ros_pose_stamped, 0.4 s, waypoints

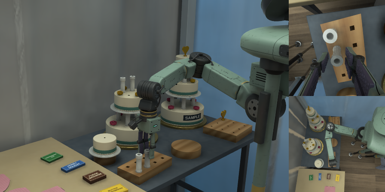R 446 370 100, 0 0 -100, 100 9 0, 38. Base. Camera -648 1083 727, 81 -51 -30, -53 -85 2
pose: {position: {x: 0.4461, y: 0.3701, z: 0.0995}, orientation: {x: -0.676, y: -0.737, z: 0.001, w: 0.001}}
gripper: {position: 0.0385}
base: {forward: 0.0000, left: 0.0000, turn_left: 0.000}

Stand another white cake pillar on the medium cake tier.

pose: {position: {x: 0.4462, y: 0.3700, z: 0.0998}, orientation: {x: -0.676, y: -0.737, z: 0.001, w: 0.001}}
gripper: {position: 0.0225}
